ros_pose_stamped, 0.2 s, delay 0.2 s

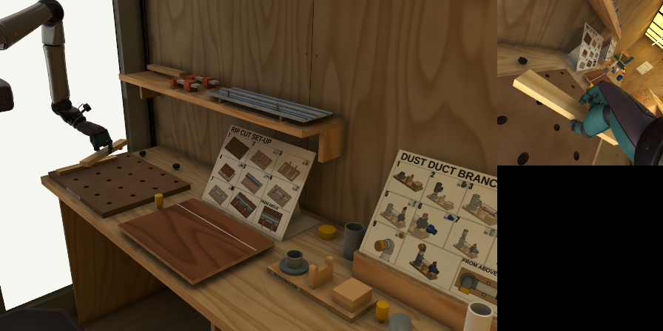R 469 14 144, 13 -21 -97, 44 -86 25, 21, tips 16 22 124, 16 71 125, 6 45 62, -10 43 56, -22 42 51. Base. Camera -320 -1731 811, 62 70 -37, 75 -66 -1
pose: {position: {x: 0.4693, y: 0.0144, z: 0.1441}, orientation: {x: 0.964, y: 0.232, z: 0.038, w: 0.120}}
gripper: {position: 0.0207}
thumb: {thumb_x: 0.0158, thumb_y: 0.0223, thumb_z: 0.1242}
index: {index_x: 0.0155, index_y: 0.0710, index_z: 0.1255}
middle: {middle_x: 0.0062, middle_y: 0.0451, middle_z: 0.0622}
ring: {ring_x: -0.0099, ring_y: 0.0432, ring_z: 0.0561}
little: {little_x: -0.0217, little_y: 0.0415, little_z: 0.0506}
base: {forward: 0.0000, left: 0.0000, turn_left: 0.000}

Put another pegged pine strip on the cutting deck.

pose: {position: {x: 0.4634, y: 0.0088, z: 0.0999}, orientation: {x: 0.992, y: 0.055, z: 0.012, w: 0.113}}
gripper: {position: 0.0056}
thumb: {thumb_x: 0.0170, thumb_y: 0.0365, thumb_z: 0.1212}
index: {index_x: 0.0166, index_y: 0.0577, index_z: 0.1227}
middle: {middle_x: 0.0062, middle_y: 0.0443, middle_z: 0.0628}
ring: {ring_x: -0.0100, ring_y: 0.0435, ring_z: 0.0560}
little: {little_x: -0.0213, little_y: 0.0415, little_z: 0.0506}
base: {forward: 0.0001, left: -0.0001, turn_left: 0.000}
